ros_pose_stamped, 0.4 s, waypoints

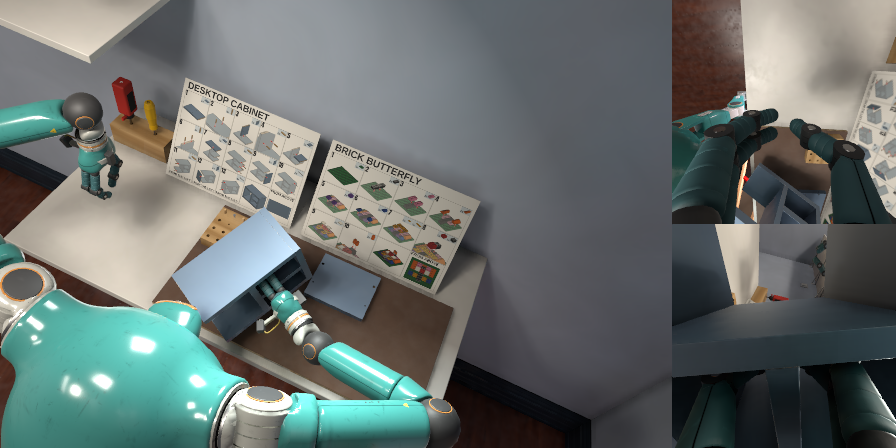R 383 -53 195, 47 88 0, -24 13 96, 9, tips 0 -15 144, 12 12 145, -12 12 145. L 379 338 272, 0 1 -100, 100 0 0, 12, tips 0 15 145, 12 -14 146, -12 -14 146. Base. Camera -187 -340 1284, 58 13 -80, 39 -91 13
right_pose: {position: {x: 0.3831, y: -0.0526, z: 0.1949}, orientation: {x: 0.078, y: 0.703, z: 0.656, w: 0.263}}
right_gripper: {position: 0.0093}
right_thumb: {thumb_x: 0.0000, thumb_y: -0.0146, thumb_z: 0.1438}
right_index: {index_x: 0.0115, index_y: 0.0115, index_z: 0.1454}
right_middle: {middle_x: -0.0115, middle_y: 0.0121, middle_z: 0.1453}
left_pose: {position: {x: 0.3793, y: 0.3384, z: 0.2718}, orientation: {x: -0.706, y: -0.709, z: -0.005, w: 0.002}}
left_gripper: {position: 0.0122}
left_thumb: {thumb_x: 0.0000, thumb_y: 0.0150, thumb_z: 0.1453}
left_index: {index_x: 0.0115, index_y: -0.0144, index_z: 0.1462}
left_middle: {middle_x: -0.0115, middle_y: -0.0144, middle_z: 0.1464}
base: {forward: 0.0000, left: 0.0000, turn_left: 0.000}

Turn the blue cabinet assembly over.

right_pose: {position: {x: 0.3824, y: -0.0549, z: 0.1866}, orientation: {x: 0.230, y: 0.669, z: 0.697, w: 0.117}}
right_gripper: {position: 0.0000}
right_thumb: {thumb_x: 0.0000, thumb_y: 0.0164, thumb_z: 0.1250}
right_index: {index_x: 0.0115, index_y: -0.0119, index_z: 0.1329}
right_middle: {middle_x: -0.0115, middle_y: -0.0109, middle_z: 0.1335}
left_pose: {position: {x: 0.3788, y: 0.3387, z: 0.2714}, orientation: {x: -0.706, y: -0.709, z: -0.005, w: 0.003}}
left_gripper: {position: 0.0128}
left_thumb: {thumb_x: 0.0000, thumb_y: 0.0153, thumb_z: 0.1454}
left_index: {index_x: 0.0115, index_y: -0.0147, index_z: 0.1463}
left_middle: {middle_x: -0.0115, middle_y: -0.0149, middle_z: 0.1464}
base: {forward: 0.0001, left: 0.0002, turn_left: 0.000}
